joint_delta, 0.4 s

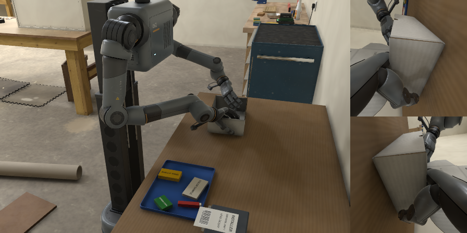R joints -6 19 -48 109 27 -29 -72, 436 62 38, 69 22 -69, -13 98 18, 42, tips 17 17 123, 26 76 124, 6 76 124, -15 76 121. L joints -33 43 0 117 99 -36 -123, 404 299 36, 72 -3 -70, -13 98 -18, 42, tips 17 -17 124, 26 -75 125, 6 -76 125, -15 -76 121. Torso joints 728. Base. Camera 661 -1160 741, -34 82 -47, 93 37 -2

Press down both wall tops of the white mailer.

R515502492459520532489501t500499500i500500500m500500500r500500500 L525481486455510490467501t500500500i500499500m500500500r500501500 B500500500
